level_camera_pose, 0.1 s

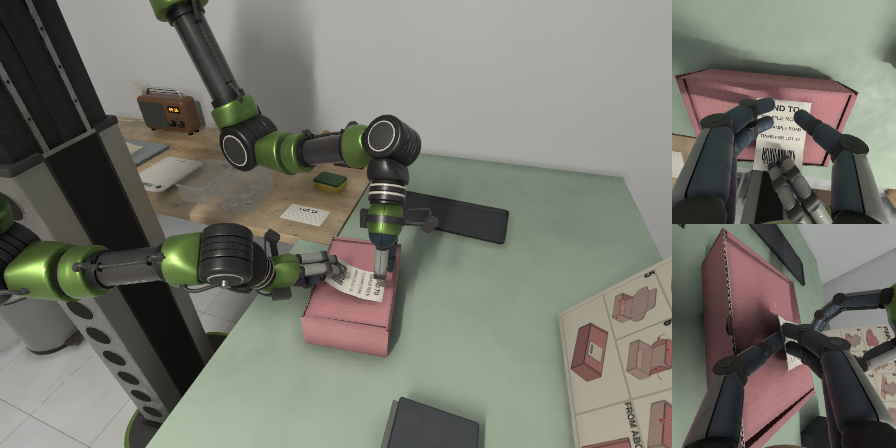R -27 481 496, 81 40 43, 52 -82 -22, 0, tips 0 -7 144, 12 5 146, -12 7 146. L 67 468 480, 1 100 -1, -23 0 -97, 21, tips 0 20 145, 12 -18 147, -12 -18 147. Base. Camera 588, -3 59 80, 100 4 0
R493620374581540543552418478000t500500500i500500500m500500500 L517617370501600499477500403021t500500500i500500500m500500500 B500500500

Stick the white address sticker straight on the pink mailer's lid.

R493620374581539543552418477000t500506498i500493497m500495498 L512620371500600500477500403021i500500499m500500499
